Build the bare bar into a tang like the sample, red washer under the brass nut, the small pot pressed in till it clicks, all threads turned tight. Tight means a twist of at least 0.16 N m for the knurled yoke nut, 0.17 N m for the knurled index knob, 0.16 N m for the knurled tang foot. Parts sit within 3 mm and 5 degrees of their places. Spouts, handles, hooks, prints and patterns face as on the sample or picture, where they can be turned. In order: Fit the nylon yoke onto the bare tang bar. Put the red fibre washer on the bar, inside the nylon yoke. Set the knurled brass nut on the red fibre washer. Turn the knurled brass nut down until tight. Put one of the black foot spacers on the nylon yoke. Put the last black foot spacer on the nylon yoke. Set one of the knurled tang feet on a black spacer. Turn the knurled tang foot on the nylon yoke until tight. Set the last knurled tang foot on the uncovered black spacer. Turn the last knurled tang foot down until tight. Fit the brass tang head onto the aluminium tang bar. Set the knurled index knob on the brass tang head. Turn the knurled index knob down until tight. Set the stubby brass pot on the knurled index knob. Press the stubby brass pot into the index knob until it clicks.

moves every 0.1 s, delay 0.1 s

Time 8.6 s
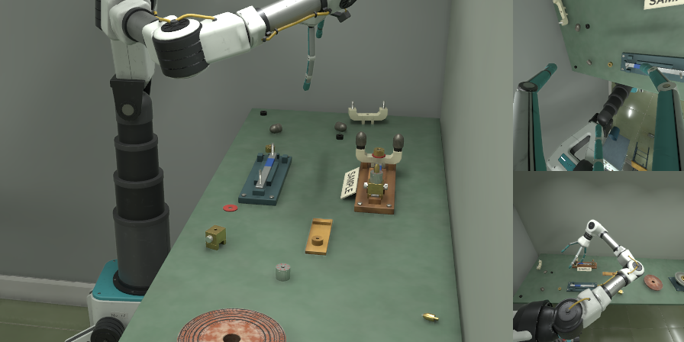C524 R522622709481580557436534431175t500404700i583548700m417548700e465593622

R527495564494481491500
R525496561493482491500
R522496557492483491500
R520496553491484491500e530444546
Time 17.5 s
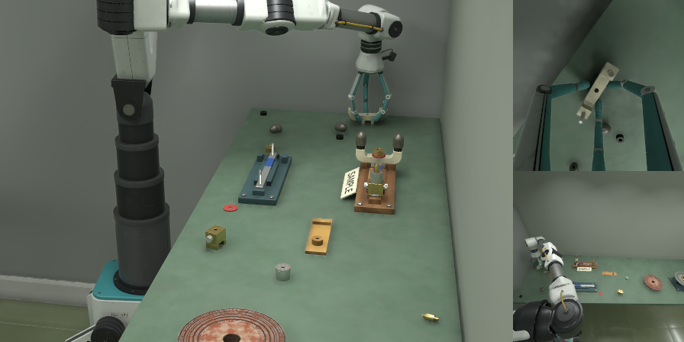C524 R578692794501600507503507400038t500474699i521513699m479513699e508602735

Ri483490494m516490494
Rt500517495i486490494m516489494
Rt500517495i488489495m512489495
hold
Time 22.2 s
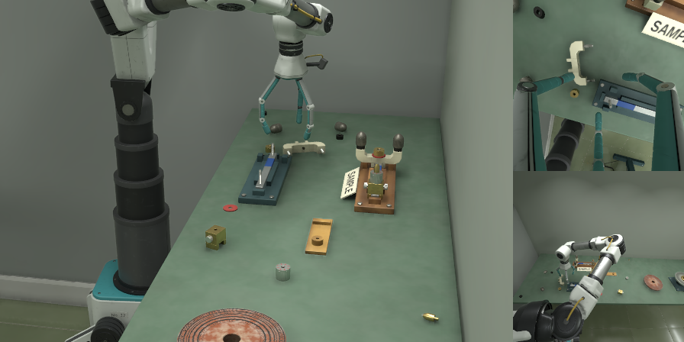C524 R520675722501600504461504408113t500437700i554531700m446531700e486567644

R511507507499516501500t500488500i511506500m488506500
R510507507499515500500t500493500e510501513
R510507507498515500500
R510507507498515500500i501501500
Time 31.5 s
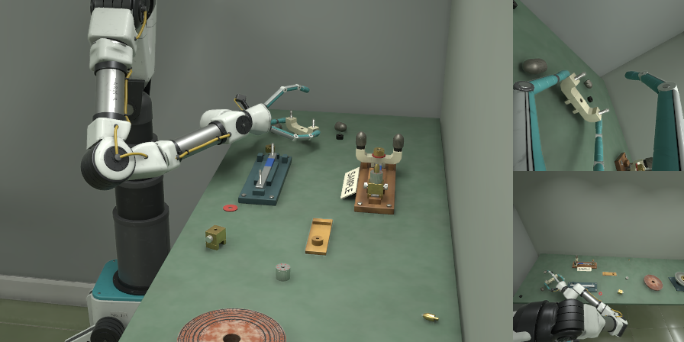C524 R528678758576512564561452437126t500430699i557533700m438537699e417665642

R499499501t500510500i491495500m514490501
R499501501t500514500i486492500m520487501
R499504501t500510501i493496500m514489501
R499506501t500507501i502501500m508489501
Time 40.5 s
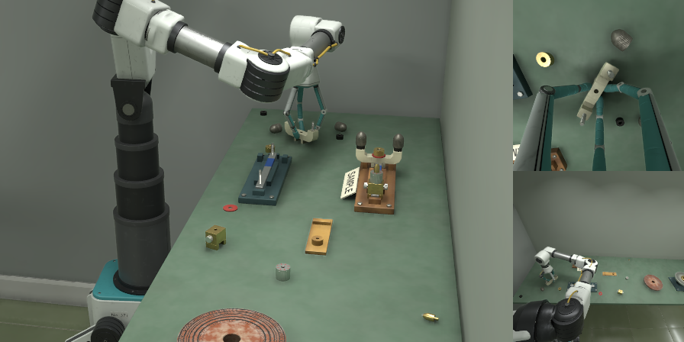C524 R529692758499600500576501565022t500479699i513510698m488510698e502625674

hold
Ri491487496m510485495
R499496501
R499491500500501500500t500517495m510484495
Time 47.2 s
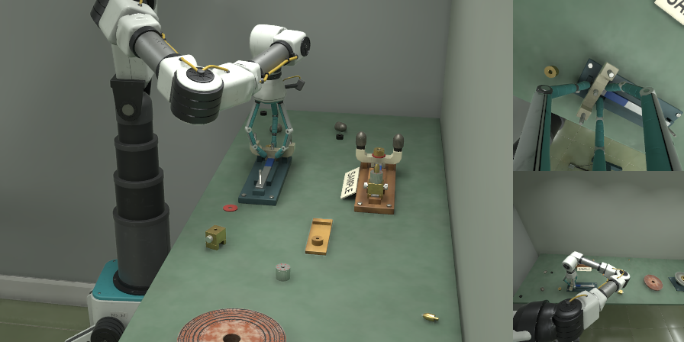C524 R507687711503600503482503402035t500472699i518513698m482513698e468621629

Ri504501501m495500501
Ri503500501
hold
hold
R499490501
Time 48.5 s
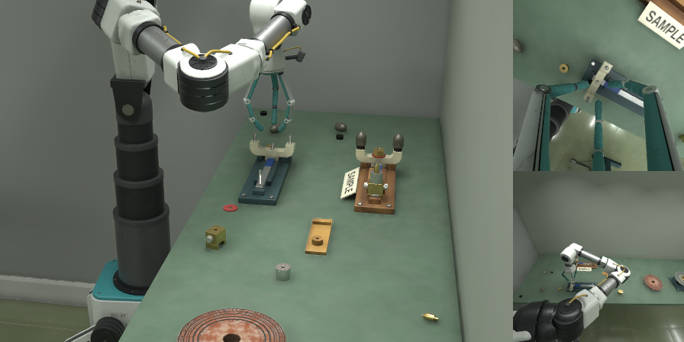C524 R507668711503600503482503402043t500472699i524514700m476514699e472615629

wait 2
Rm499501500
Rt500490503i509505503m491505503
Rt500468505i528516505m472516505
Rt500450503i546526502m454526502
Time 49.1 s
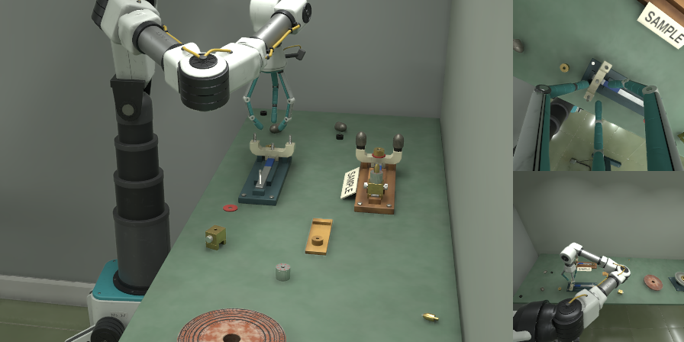C524 R507668711503600503482503402049t500469700i526515700m473515700e472614630

Rt500451498i547527497m453527497
Rt500466495i531518495
Rm487508496
hold
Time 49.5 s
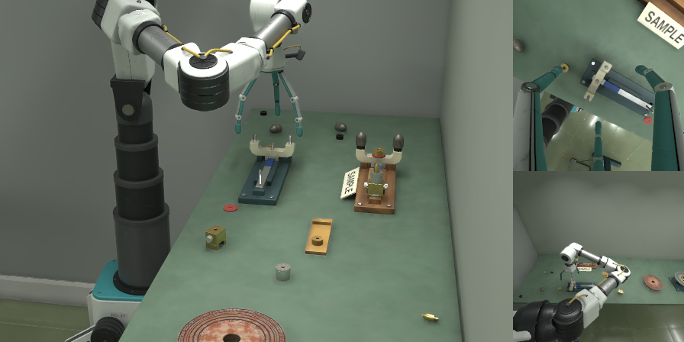C524 R507668711503600503482503402171t500410701i580546701m420546701e472614630

hold
R497499497500499500500t500503500i498499500m502499500
R495499492499498500500t500508500i493496499m507496500
R491498483499496500500t500512500i490494499m511494500
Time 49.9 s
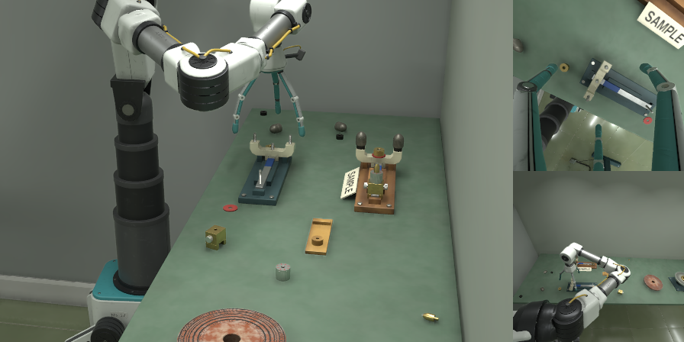C524 R507668711503600503482503402175t500406700i582547700m418547699e472614629

R488498476499494500500t500511500i491495500m510494500
R486498469499492500500t500511500i490494500m510494500
R484499465499490500500t500511500i489494500m510494500
R483499463499490500500t500511500i490494500m510494500
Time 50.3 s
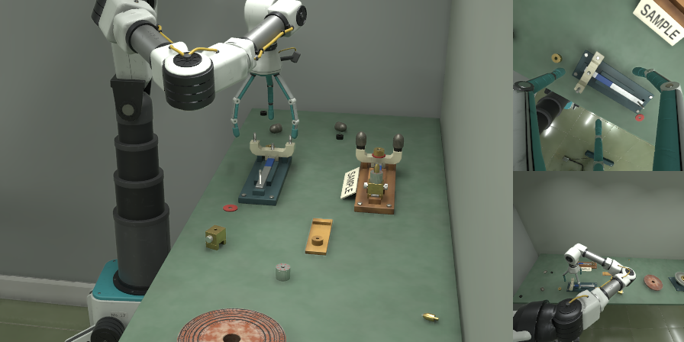C524 R504668702503600502489502401143t500422700i568539700m433539700e465612624

R482501462499490501500t500511500i490494500m510494500
R482503463499490501500t500511500i490494500m510494500
R483504463499490501500t500511500i490494500m510494500
R483505463499490500500t500511500i490494500m510494500
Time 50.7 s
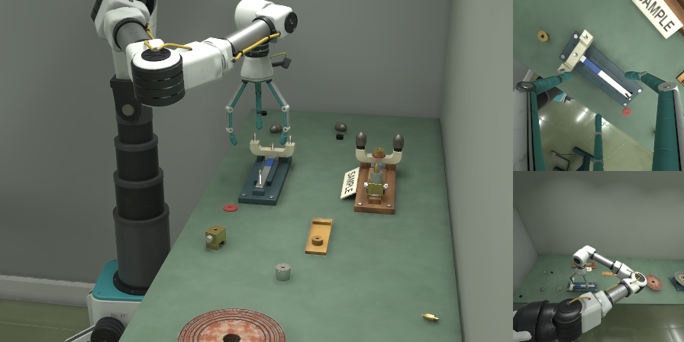C524 R498668690502600502501502400113t500437700i555532700m446531699e451608617

R483506463499490500500t500511500i490494500m511494500
R483506463499490500500t500512500i490494500m511494500
R483507463499490501500t500512499i490494499m511494496
R483509462499490501500t500512487i489494489m510494485
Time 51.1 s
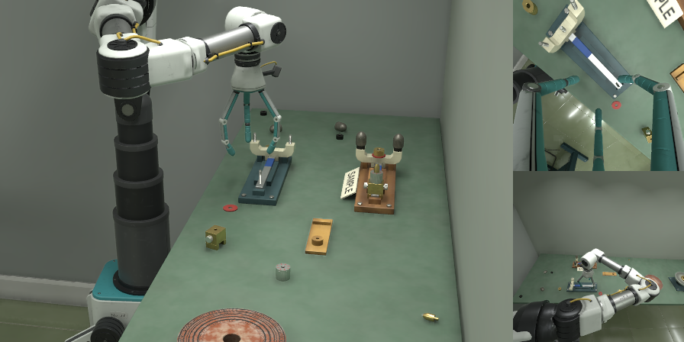C524 R493671678502600501512501401082t500452700i542524699m459523699e436602611

R483512462499490501500t500512476i489494479m510494475
R482519462500490500500t500512472i490494471m509495474
R482526463500491500500t500503497i498499499m501499500
R483532464499491500500t500505498i494497497m505497497
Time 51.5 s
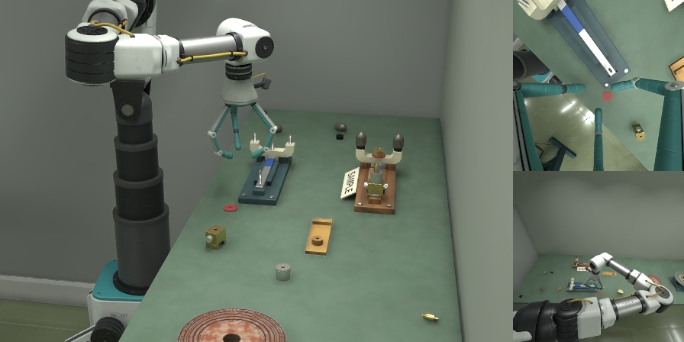C524 R488675665501600501523501403047t500470672i526515673m474515672e421595609

R485535466499491500500t500502494i498499493m502499494
R487535472499492500500t500503495i496498494m504498495
R490534479t500504498i495497497m505497498
R494531488499497500500t500498500i503502500m497502501
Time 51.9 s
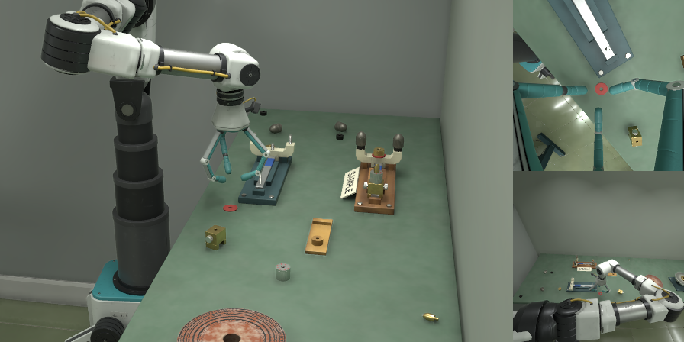C524 R484687654500600500532500405042t500472672i524514673m477514671e412589609

R496527495t500500497i499500497m501500497
R498521499t500497496i504502495m496502496
R499515501500500500500m498501497
Rt500499499i502501498m498501499
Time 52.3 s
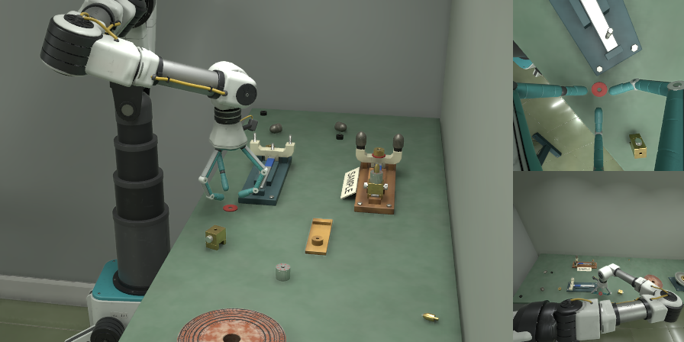C524 R483696652500600500533500406042t500471668i524514668m476514668e412590609

hold
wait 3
R499500501
R499503501
R499505501
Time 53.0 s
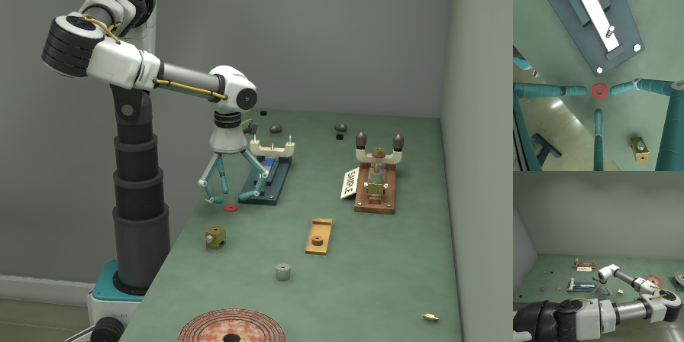C524 R483697652500600500533500406045t500471668i525514668m475514667e413591609

R500506501
R500506501
R499506501
R499506501
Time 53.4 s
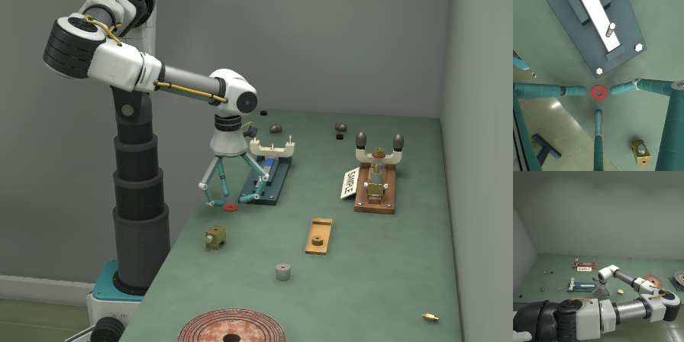C524 R483699652500600500533500406045t500471668i525514668m475514667e413591609

R499506501
R499506502
R499505502
R499504502
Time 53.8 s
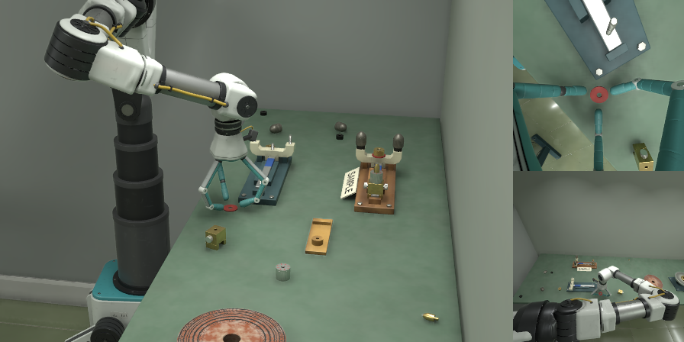C524 R483702652500600500533500406045t500471668i525514668m475514667e414592609

R500504501
R500504501
R499504501
R499499501
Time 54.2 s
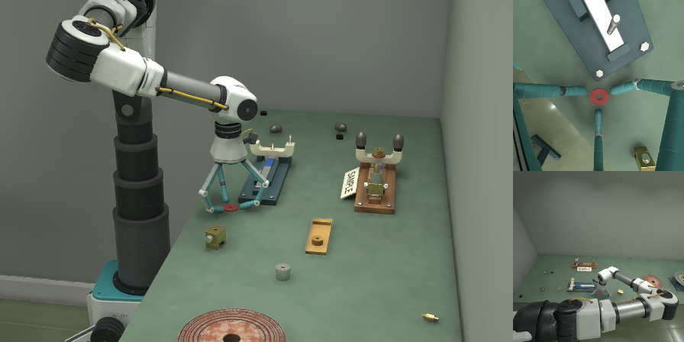C524 R483703652500600500533500406045t500471668i525514668m475514667e415593609

hold
hold
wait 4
Rt500505500i496497500m504498500
hold
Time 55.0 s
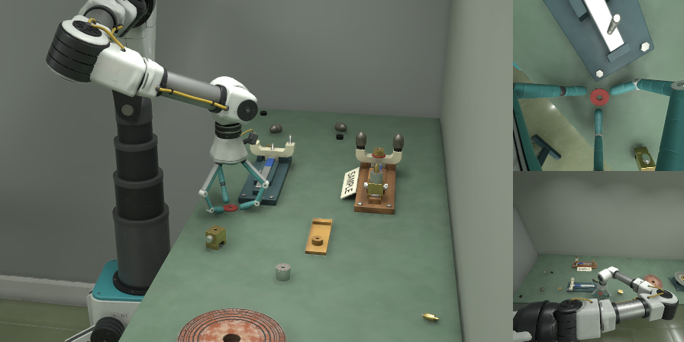C524 R483703652500600500533500406045t500471668i525514668m475514667e415593609

Rt500505500i496497500m504497500
Rt500505500i496498500m504497500
Rt500505500i496498500m504498500
Rt500505500i496498500m504498500
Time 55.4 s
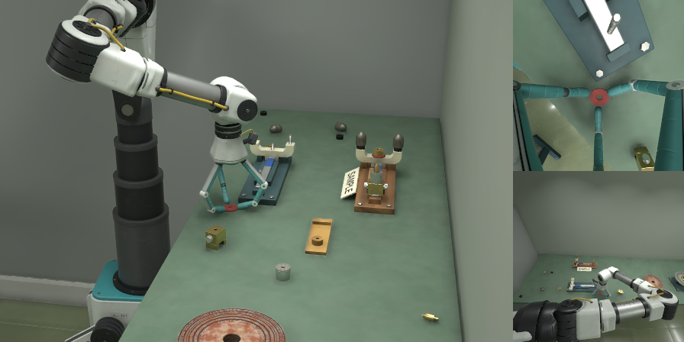C524 R483703652500600500533500406032t500478667i520511667m480511667e415593609

Rt500505500i496498500m504498500
Rt500501500i499500500m501499500
Rt500502498i496498498m504498498
R499501501t500502498i495497497m505497497
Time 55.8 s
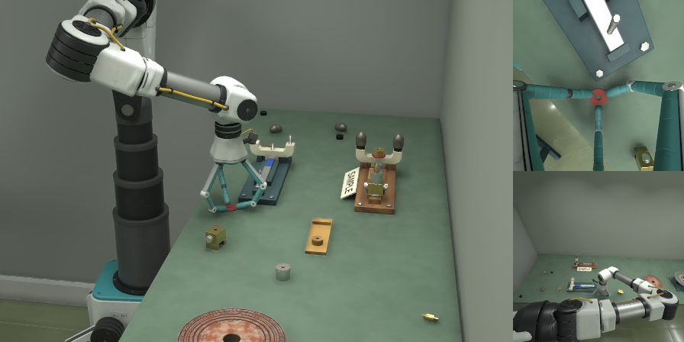C524 R483703652500600500533500406026t500483667i517510668m482510668e415593609

Rt500503498
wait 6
R499495501
R499489502
R501478506
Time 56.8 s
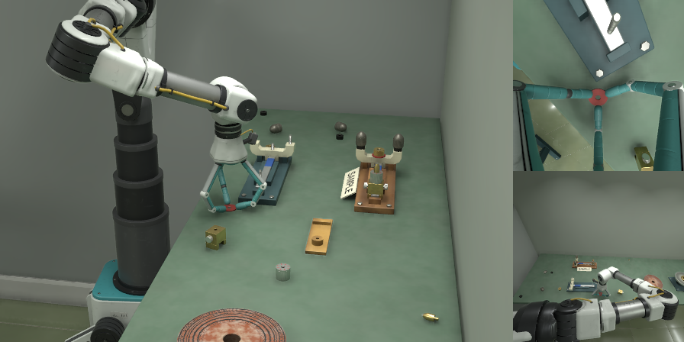C524 R483703652500600500533500406026t500482667i517510667m482510668e415593609

R504469512500502499500
R509463524500505500500
R514462534500508500500
R518464545500510500500
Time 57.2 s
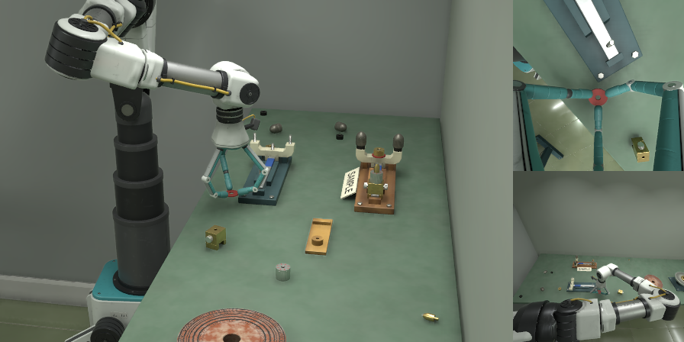C524 R484694656500600500530500405026t500482667i517510667m482510668e414591609

R520467550500512500500
R521474555500513500500
R523482557500514500500
R524490560500514500500
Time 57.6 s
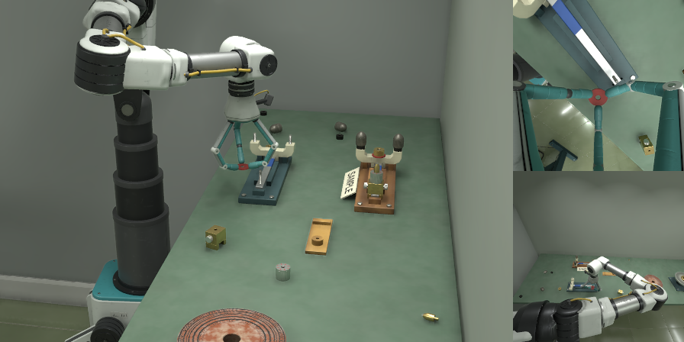C524 R491684671500600500518500402026t500482667i517510667m482510668e426600610

R525494561500515500500e565536521
R524496562500515500500
R524496562500515500500
R524498561500514500500
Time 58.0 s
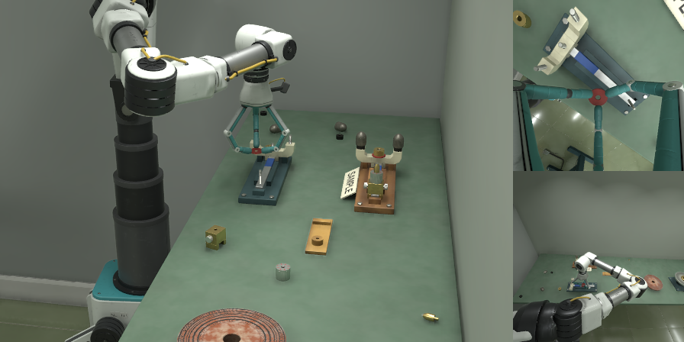C524 R499683691500600500502500400026t500482667i517510667m482510668e447612616

R523499559500514500500
R520503550500512499500
R514507539500509499500
R508509524500506499500
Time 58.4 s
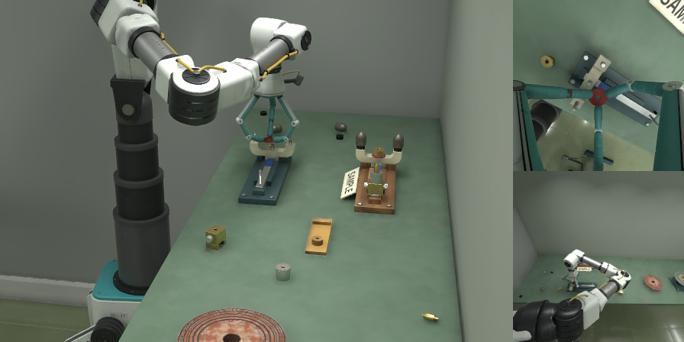C524 R506683710500600500486500401026t500482667i517510667m482510668e469623631

R503509512
R501506505
R500503502500500500500
hold
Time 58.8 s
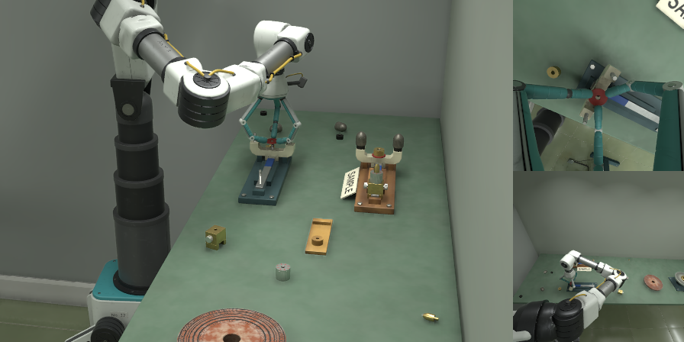C524 R508686712500600500483500401026t500482667i517510667m482510668e471625633

hold
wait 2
R499500501
R499502500
R499504500
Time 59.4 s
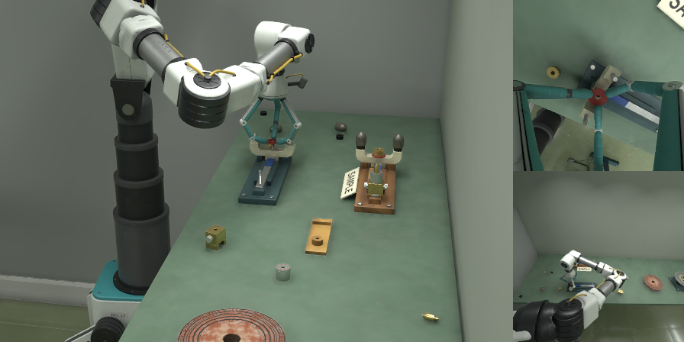C524 R508686713500600500483500401026t500482667i517510667m482510668e471625633

R499506500
R499506501
R499506501
R499505501
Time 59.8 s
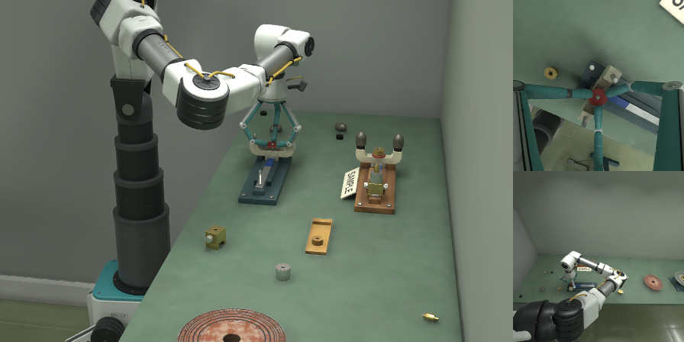C524 R508688712500600500483500401026t500482667i517510667m482510668e470626633

R499505501
R499505501
R499505501
hold
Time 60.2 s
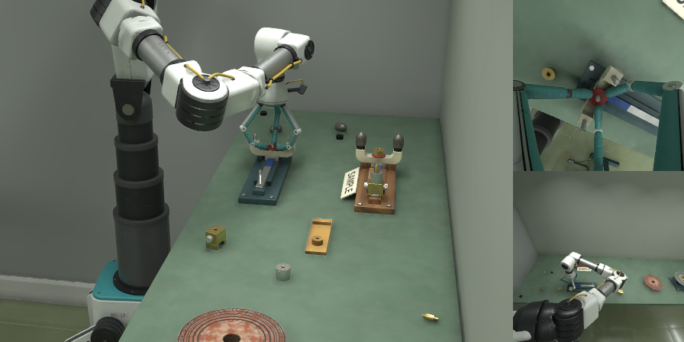C524 R508690712500600500483500401026t500482667i517509667m482510668e470626633

R499502501
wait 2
Rt500501500i498499499m503499499
Rt500500501i500500501m500500501
Rt500499500i501500500m499500500
Rt500498500i502501500m498501500
Rt500497500i503502500m497502500
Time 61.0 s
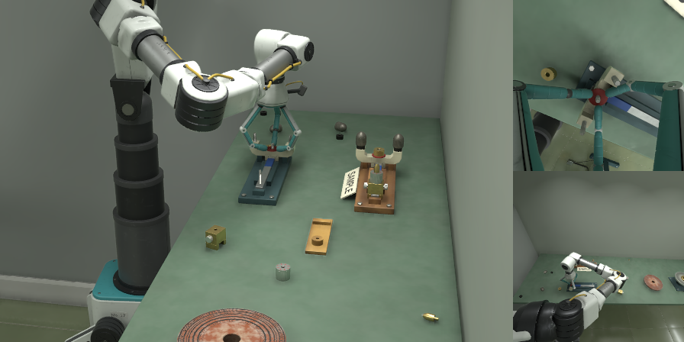C524 R508691712500600500483500401026t500482667i517510668m482510668e470627633

Rt500496500i503502500m497502500
Rt500493501i504503500m495503500
Rm495503500
Ri503502500
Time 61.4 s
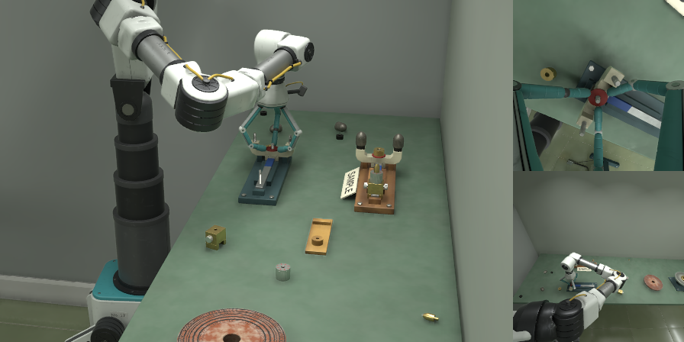C524 R508691712500600500483500401035t500477667i521512667m479512667e470627633

hold
hold
Ri501501501m499501501
Rm500501501
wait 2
Rt500498500i502501500m498501500
Rm498501500
hold
Ri501501501m499501501
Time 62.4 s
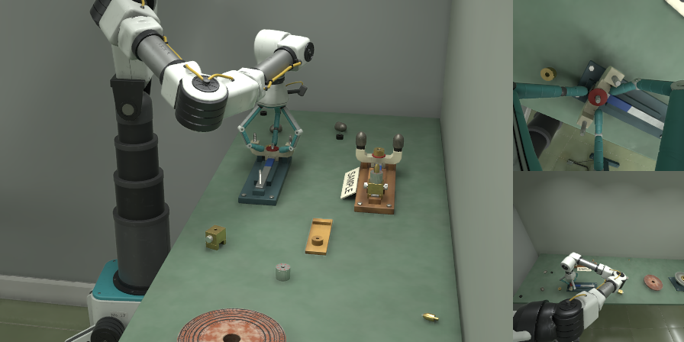C524 R508691712500600500483500401044t500472667i525514667m475515667e470627633

hold
Rm500500501
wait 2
Rt500498500i502501501m498501503
hold
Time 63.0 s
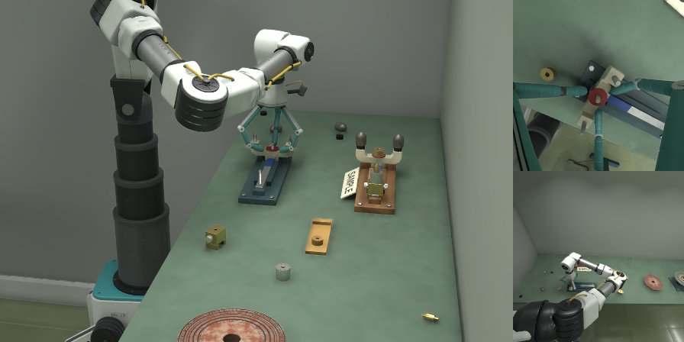C524 R508691712500600500483500401045t500472667i525515668m474515668e470627633

Ri503502501m497501503
hold
hold
R499499501i499499499
Rm497502503
